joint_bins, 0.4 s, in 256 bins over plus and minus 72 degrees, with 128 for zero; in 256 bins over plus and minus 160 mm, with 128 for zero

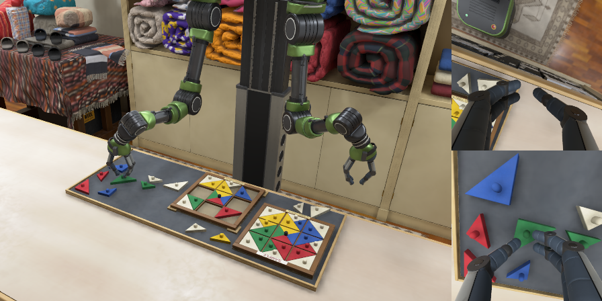R joints 2 15 86 -37 -85 -114, 584 -307 952, 1 0 -100, -34 94 -1, 18, tips 0 -18 146, 12 17 147, -12 17 146. L joints 48 0 120 -33 -95 -132, 299 551 1038, 0 0 -100, -28 96 0, 20, tips 0 19 146, 12 -18 146, -12 -18 146. Torso joints 753. Base. Camera 1616 678 1809, -79 -40 -48, -46 89 3

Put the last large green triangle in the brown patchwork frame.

128 128 126 128 130 130 0 128 132 128 128 124 128 128 125 128 128 128 128 128 128 128 41 128 128 128 128 128 128 128 128 128 128 128 128 128
